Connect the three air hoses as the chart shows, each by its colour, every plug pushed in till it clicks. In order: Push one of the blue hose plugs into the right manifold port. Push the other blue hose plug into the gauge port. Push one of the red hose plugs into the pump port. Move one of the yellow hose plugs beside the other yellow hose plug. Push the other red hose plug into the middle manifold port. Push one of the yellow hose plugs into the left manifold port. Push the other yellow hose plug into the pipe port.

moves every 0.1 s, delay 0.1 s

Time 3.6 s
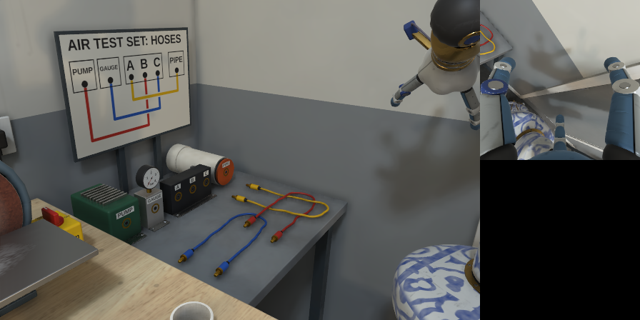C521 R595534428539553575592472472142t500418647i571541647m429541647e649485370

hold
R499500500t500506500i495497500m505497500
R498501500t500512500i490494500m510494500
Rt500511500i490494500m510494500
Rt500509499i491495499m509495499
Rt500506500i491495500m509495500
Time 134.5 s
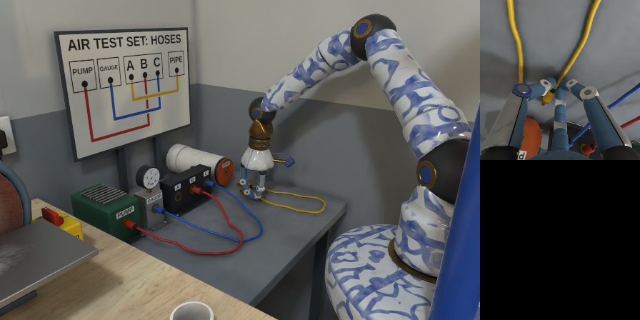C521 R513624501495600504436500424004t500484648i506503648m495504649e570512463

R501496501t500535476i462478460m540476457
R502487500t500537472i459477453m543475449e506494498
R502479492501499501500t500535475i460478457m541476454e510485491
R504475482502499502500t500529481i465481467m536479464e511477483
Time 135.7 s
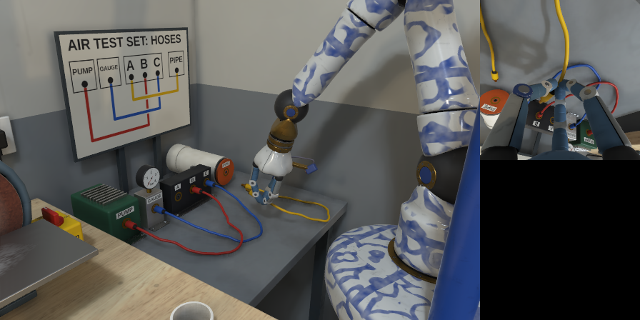C521 R515608463480596518440502420000t500487647i506502647m497502648e576486431

R445503498495497494500t500534475i460478457m540477454
R446504507494497493500t500529481i465481467m536479464
R453504510494498494500t500525485i469483473m532481471
R459505510495499496500t500529481i466481467m535480465
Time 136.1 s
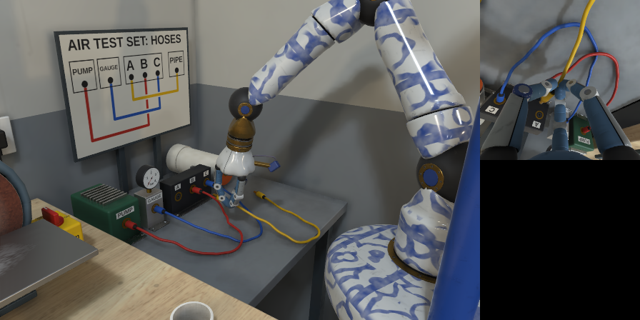C521 R490609463489599509443501418000t500486647i506503647m497502648e560497443

R467506509497499497500t500532478i463479462m538478459
R475507509498499498500t500534475i460478457m540476454
R484507507t500536474i459477454m541476451
R491506505
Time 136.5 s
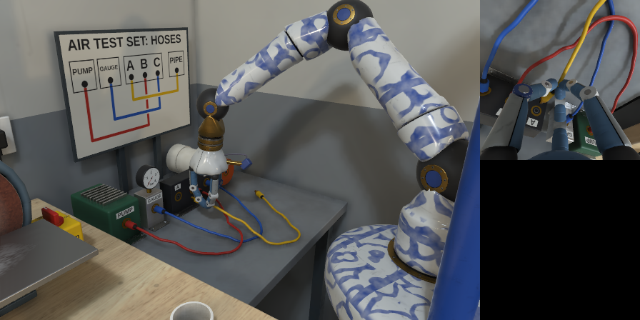C521 R479613467493600505445500417000t500487647i506503647m497502648e551507449

R496504503
hold
hold
hold
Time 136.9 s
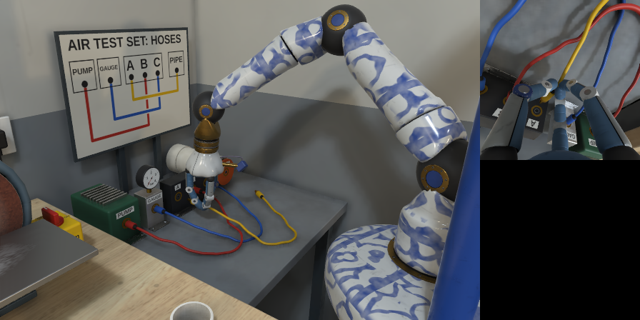C521 R478614468492600505444500417000t500487647i506503647m497502648e550508449

hold
hold
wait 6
R498500502501497500500
R495500504502494501500
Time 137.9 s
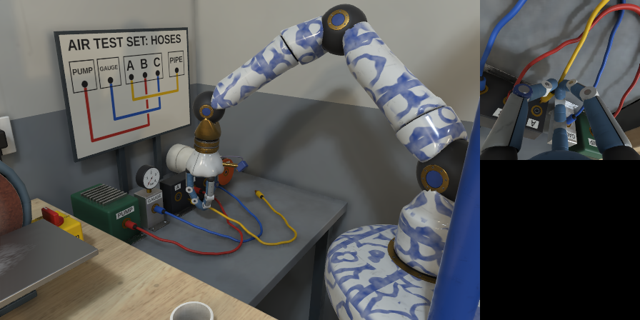C521 R478614468492600506446501416000t500487647i506503647m497502648e550508449

R492501506502493501500
R492501506501494501500
R492500506501496501500
R493500506
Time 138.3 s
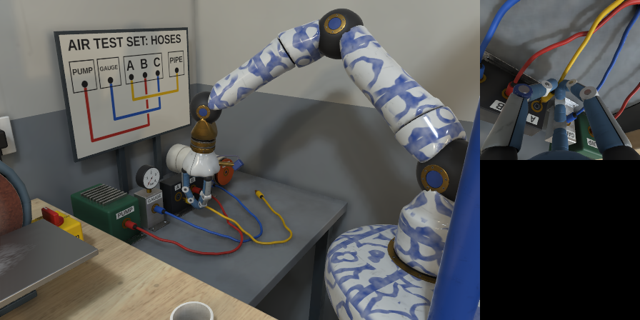C521 R474614470490599507453502412000t500487647i506503647m497502648e549510451

R493500505
R494500504
R495499503501500501500
R496500503502500503500
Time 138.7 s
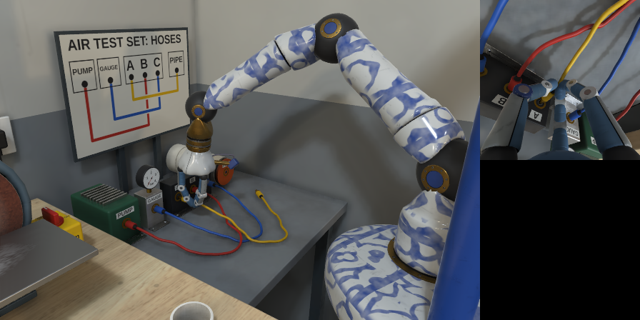C521 R472614472490599508453502412000t500487647i506503647m497502648e547512451

R496500503503500504500
R497500503504500505500
R497500502504500505500
R496500503503500504500
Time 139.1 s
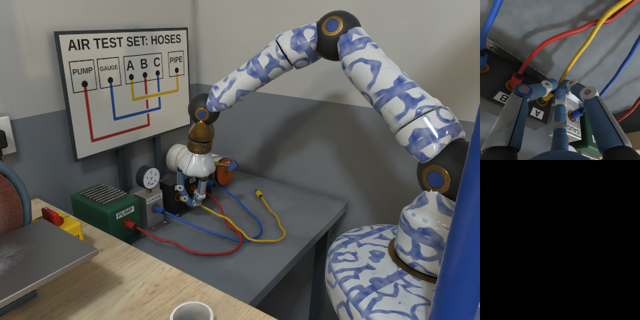C521 R471614473484598512454504412000t500487647i506503647m497502648e548510450

R497500502501500503500
hold
hold
R499499502
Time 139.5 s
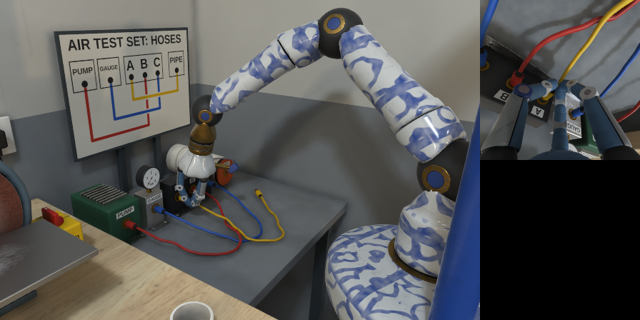C521 R470615473482597513453503412000t500487647i506503647m497502648e549510450

hold
hold
hold
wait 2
R497500502
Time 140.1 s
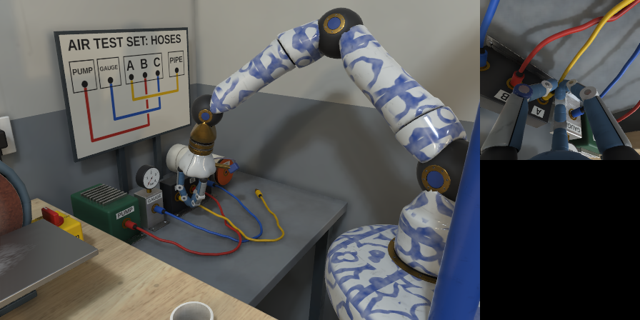C521 R470614473482597513454503412000t500487647i506503647m497502648e549509450

R495500504
R493500506
R491499508
R489499509
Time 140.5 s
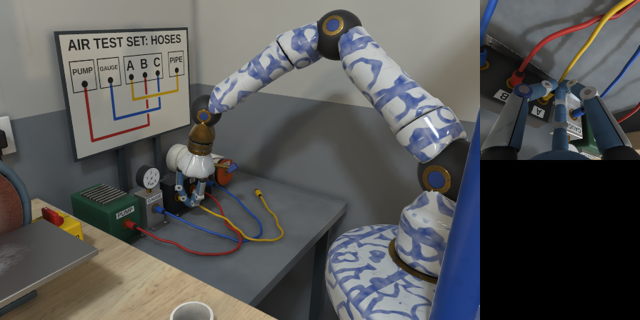C521 R470615474482598513454503411000t500487647i506503647m497503648e548511450

R488499509
R489500508
R490500508501500501500
R492500506
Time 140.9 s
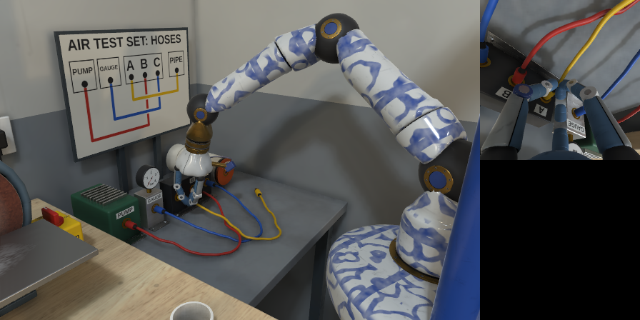C521 R469614475483598512453503412000t500487647i506503647m497503648e547512451

R496500503
R500500500
R502501499
R502500499
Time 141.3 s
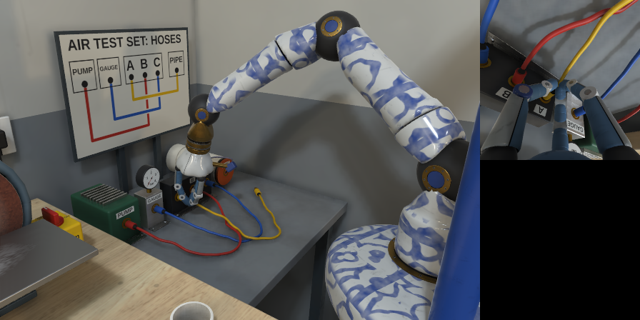C521 R469614474482598513453503412000t500487647i506503647m497502648e548511450

R501500499
hold
hold
hold
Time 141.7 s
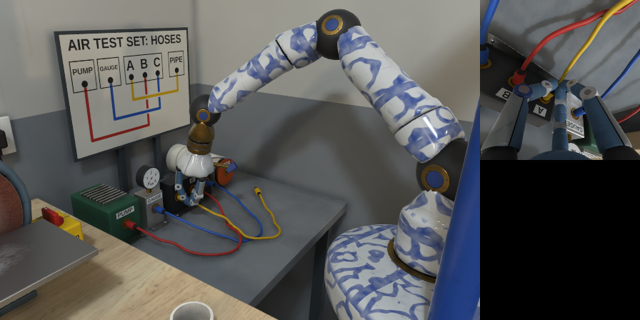C521 R469614474482597513453503412000t500487647i506503647m497502648e548510450

hold
hold
hold
hold
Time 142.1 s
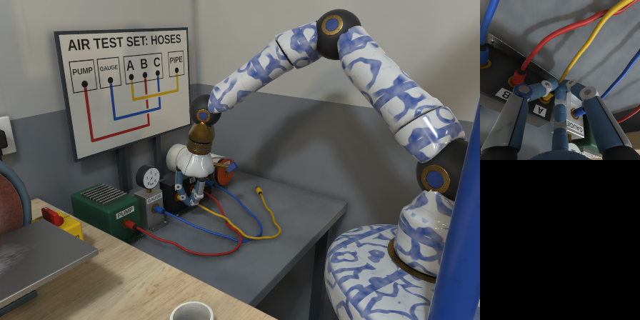C521 R469614474482597513453503412000t500487647i506503647m497502648e548510450

hold
hold
hold
hold
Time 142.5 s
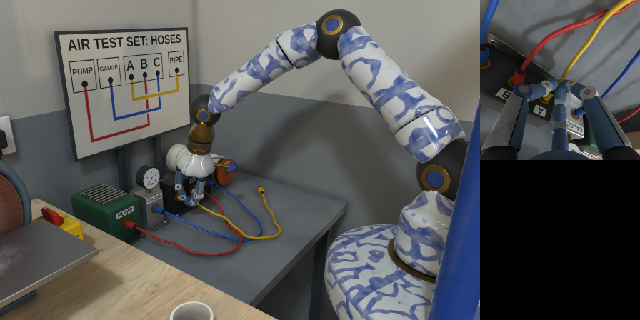C521 R469614474482597513453503412000t500487647i506503647m497502648e548510450

hold
hold
hold
hold
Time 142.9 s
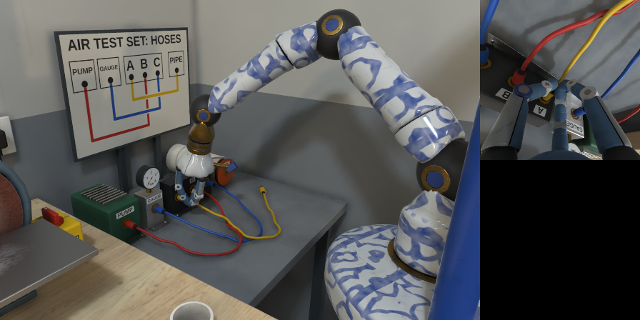C521 R469614474482597513453503412000t500487647i506503647m497502648e548510450

hold
hold
hold
hold
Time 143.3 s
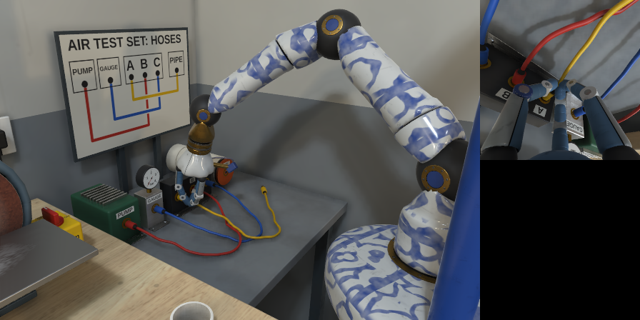C521 R469614474482597513453503412000t500487647i506503647m497502648e548510450

hold
hold
hold
hold
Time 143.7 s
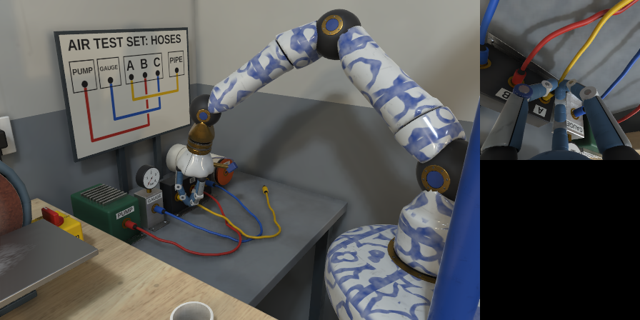C521 R469614474482597513453503412000t500487647i506503647m497502648e548510450

hold
hold
hold
hold
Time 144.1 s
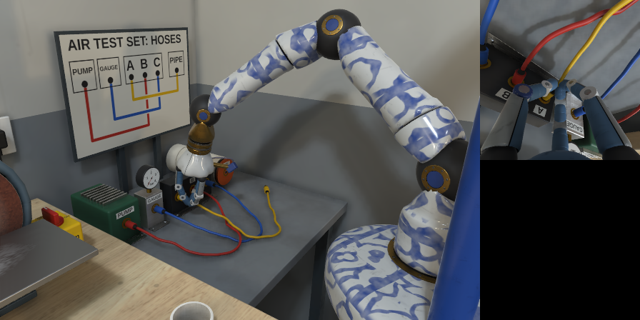C521 R469614474482597513453503412000t500487647i506503647m497502648e548510450

hold
hold
hold
hold
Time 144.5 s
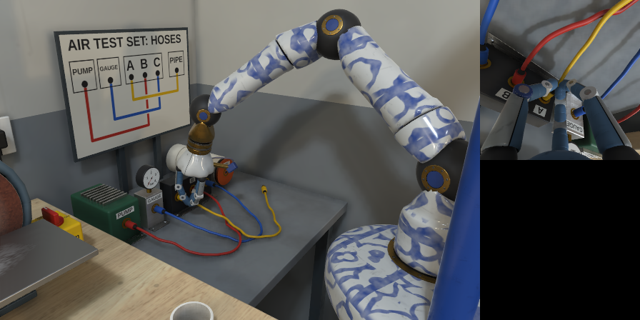C521 R469614474482597513453503412000t500487647i506503647m497502648e548510450

hold
hold
hold
hold
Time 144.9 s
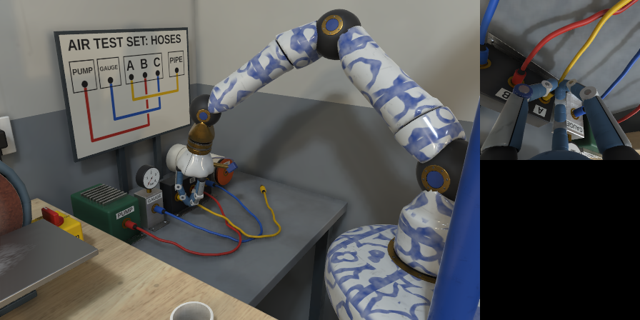C521 R469614474482597513453503412000t500487647i506503647m497502648e548510450

hold
hold
hold
hold
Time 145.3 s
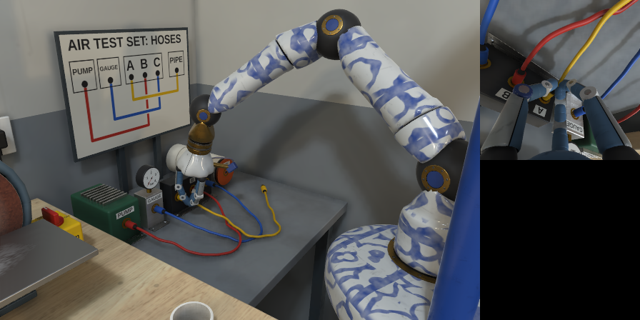C521 R469614474482597513453503412000t500487647i506503647m497502648e548510450

hold
hold
hold
hold
